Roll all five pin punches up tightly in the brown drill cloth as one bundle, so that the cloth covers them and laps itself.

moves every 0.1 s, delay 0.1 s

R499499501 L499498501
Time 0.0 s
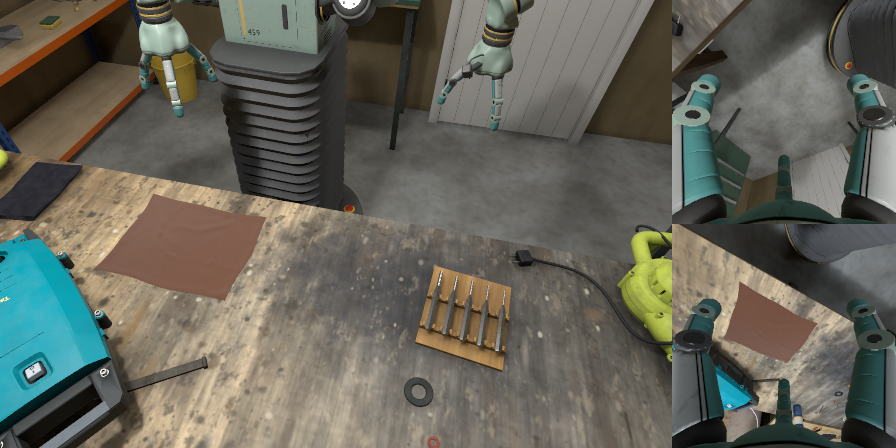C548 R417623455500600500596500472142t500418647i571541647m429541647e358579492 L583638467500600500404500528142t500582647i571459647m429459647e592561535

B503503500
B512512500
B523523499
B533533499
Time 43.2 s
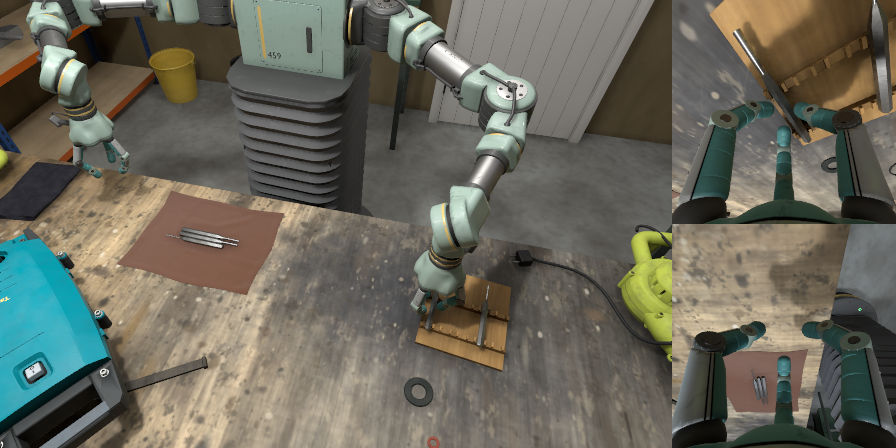C548 R363671449500600500570500571048t500468647i528516646m472516646e336602514 L550691367500600500594500466028t500522646i519489647m481489647e582614427

hold
Lt500496500i496502500m505503500
Lt500495500i496503500m505503500
Li496503500m505503500
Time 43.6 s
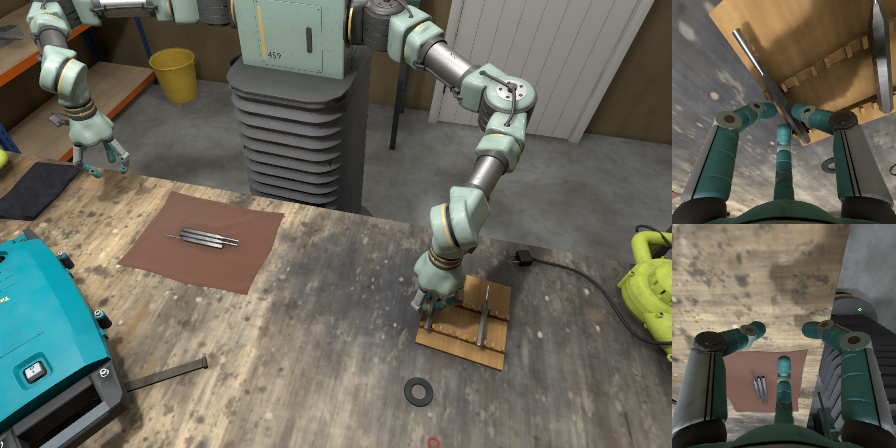C548 R363671449500600500570500571048t500468647i528516646m472516646e336602514 L550691367500600500594500466020t500518646i516491647m484491647e582614427

Lt500501500i496503500m505503500
Li495502500m504502500
Lt500495498i495502497m505503497
Lt500491497i493504495m507504495
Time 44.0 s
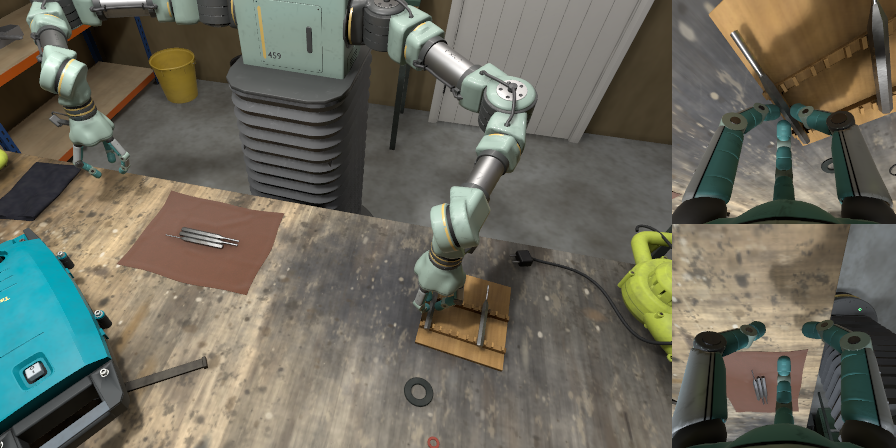C548 R363671449500600500570500571048t500468647i528516646m472516646e336602514 L550691367500600500594500466013t500518647i511494647m489494647e582614427

hold
Lt500494498i497502498m503503498
hold
hold
L500493501
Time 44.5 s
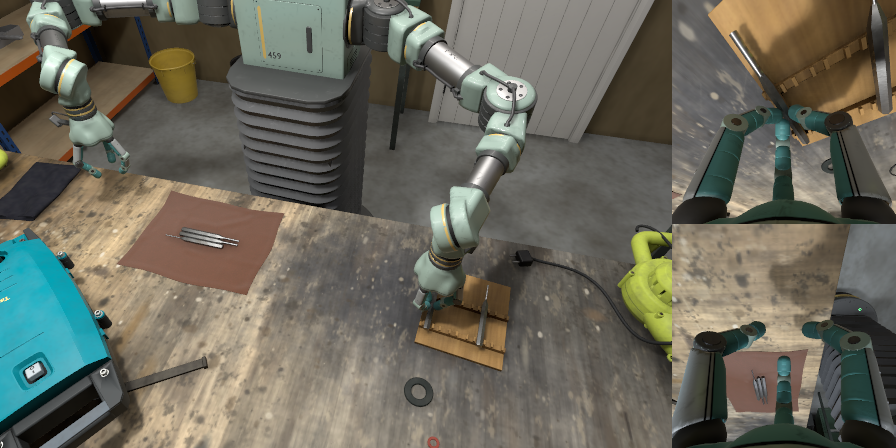C548 R363671449500600500570500571048t500468647i528516646m472516646e336602514 L550691367500600500594500466006t500515646i508494645m493494645e582614427

L499486502e498491497
L493475505
L483469509499502499500
L466471516499508498500
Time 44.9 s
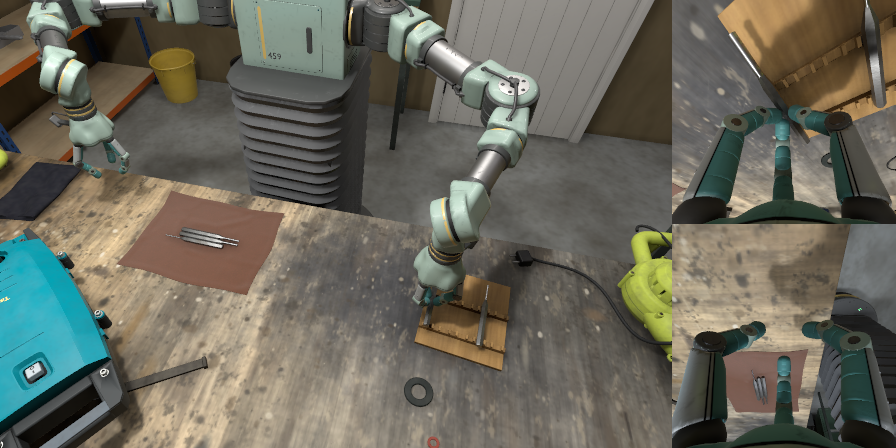C548 R363672449500600500570500571048t500468647i528516646m472516646e336603514 L549686367500600500594500466006t500514646i508493645m493494645e583612427

L451478523498514496500
L440487528498519495500
L436491530497521495500
L435494530497521495500
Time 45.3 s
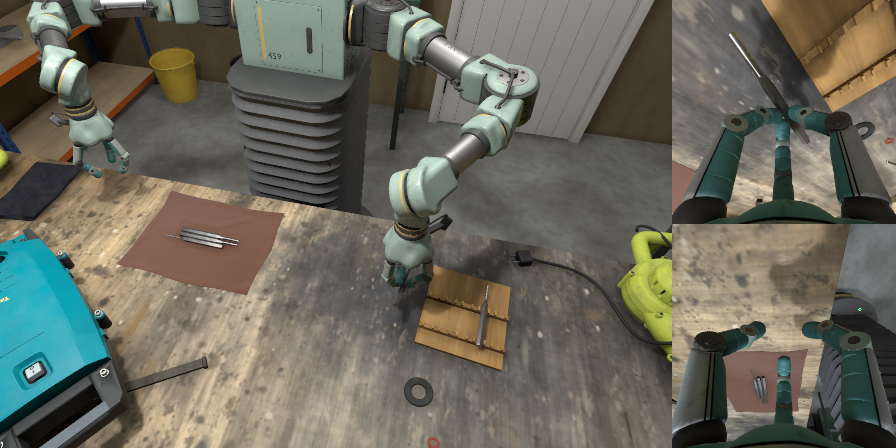C548 R363671449500600500570500571048t500468647i528516646m472516646e336603514 L533680374504600497587495451006t500514646i508493645m493494645e581607426

L436495530497521495500
L436497530496521496500
L437498531496522496500
L436499531496522497500
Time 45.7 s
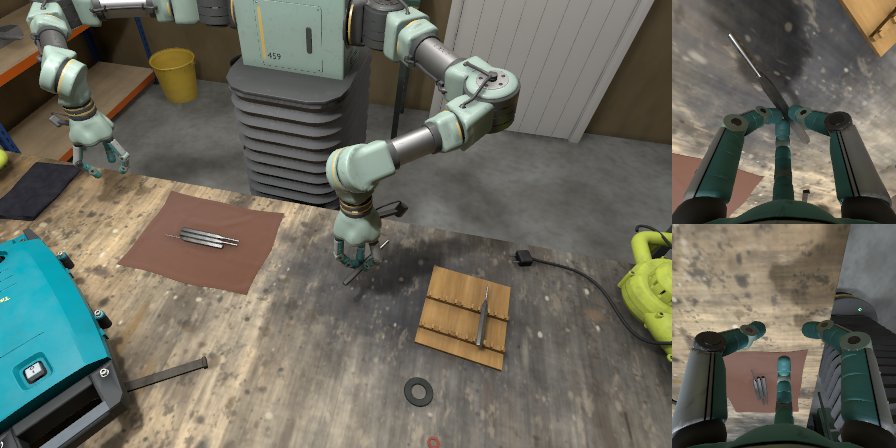C548 R363672449500600500570500571048t500468647i528516646m472516646e336603514 L511679384509599491572488431006t500514646i508493645m493494645e570605420

L436499530496521496500
L437500530496521497500
L437500530495521497500e441497485
L437501531495522498500e439496489
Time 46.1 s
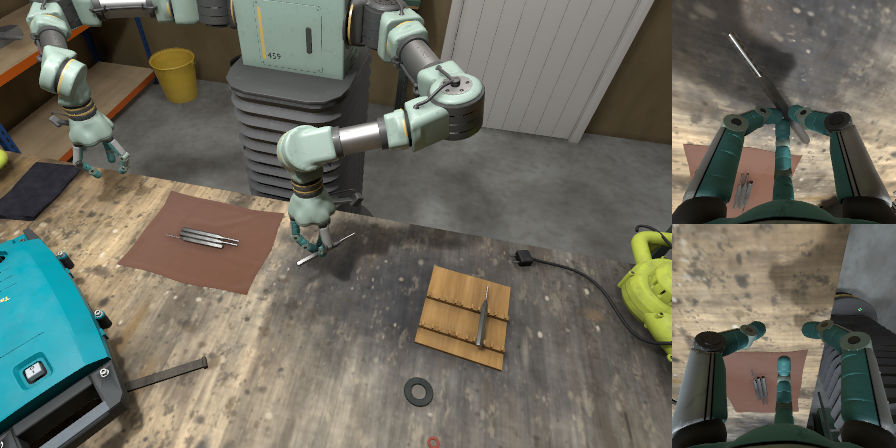C548 R363672449500600500570500571048t500468647i528516646m472516646e336603514 L489679394510598484551481416006t500514646i508493645m493494645e554605413

L437502531494522498500
L438504531494522498500
L438504530494521499500
L438504530494521499500
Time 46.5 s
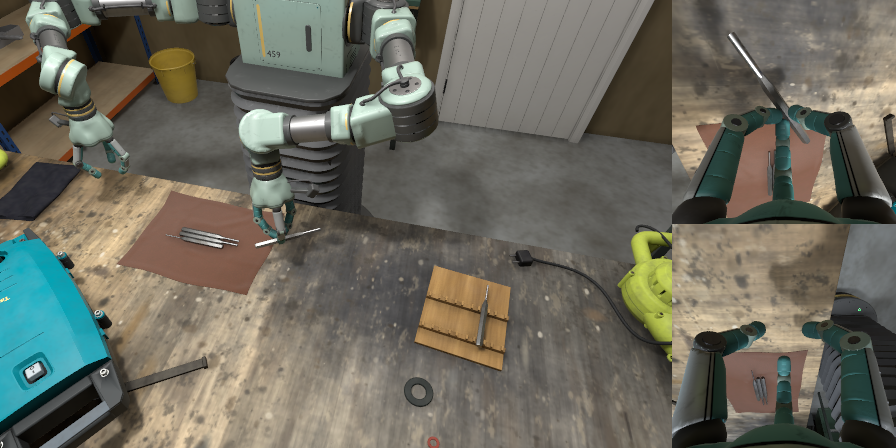C548 R363672449500600500570500571048t500468647i528516646m472516646e336602514 L468680404508596475528474408006t500514646i508493645m493494645e533603410

L439506530494521500500
L439507530494522500500
L439508529494522500500
L439511529494522500500
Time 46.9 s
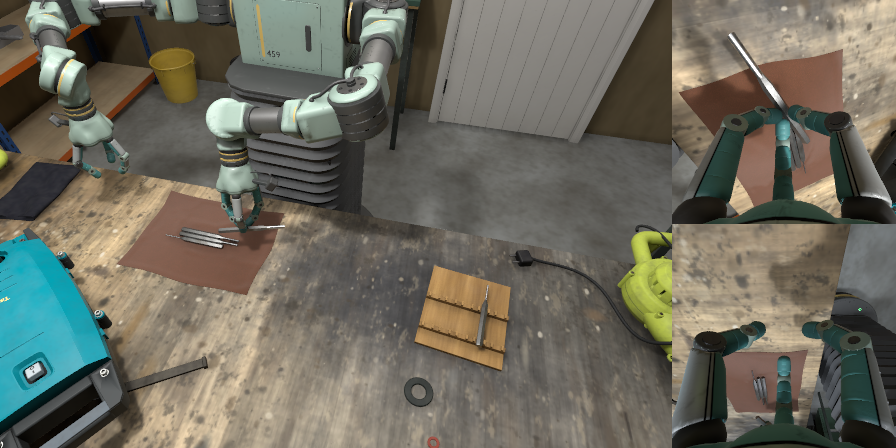C548 R363672449500600500570500571048t500468647i528516646m472516646e336602514 L446683413501594467504467406006t500514646i507493645m493494645e512605412

L441514528494521501500
L449519525495518501500
L460522520496513501500
L476521513497508501500
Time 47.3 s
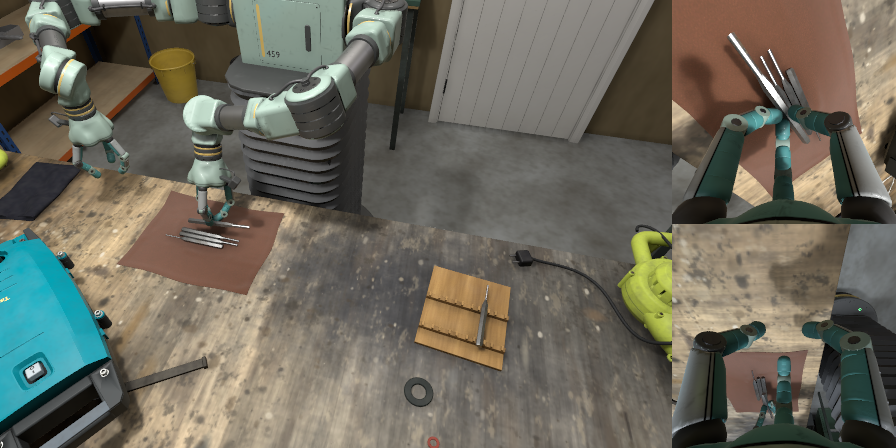C548 R363672449500600500570500571048t500468647i528516646m472516646e336602514 L426688422493592462482461410006t500514646i507493645m493494645e493608418

L489517507
L497510503
L501504501
hold
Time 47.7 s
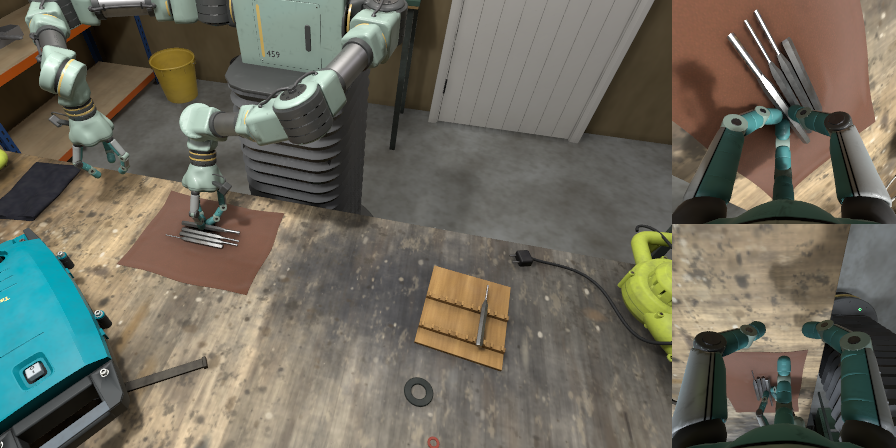C548 R363672449500600500570500571048t500468647i528516646m472516646e336602514 L421694424491591460478459411006t500514646i507493645m493494645e487614421

hold
L501498501
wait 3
L502498501
hold
L502498500
hold
hold
L501499500500501500500
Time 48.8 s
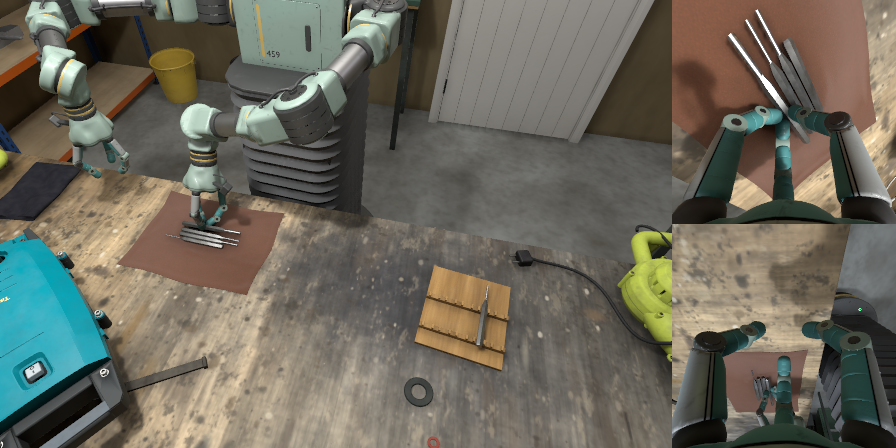C548 R363672449500600500570500571048t500468647i528516646m472516646e336602514 L422694424490591460478459411006t500514646i507493645m493494645e487614421

L501500500
Lt500497499i500502500m500502499
L501500501500501500500t500501500i504500501m496500501
Lt500502500i507498501m493498501
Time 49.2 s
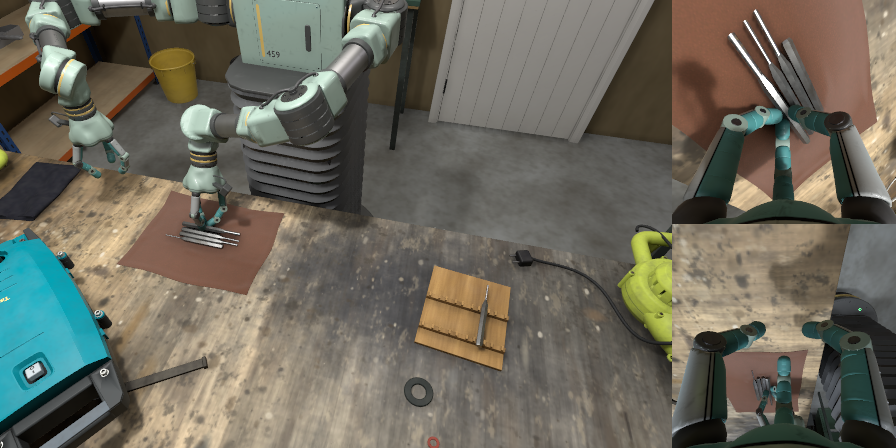C548 R363672449500600500570500571048t500468647i528516646m472516646e336602514 L422695424490591461477459411007t500514646i508493645m493494645e487614421

Lt500503500i507498501m492498501
Li505498501m494498501
L502497500m497499501
L507492499
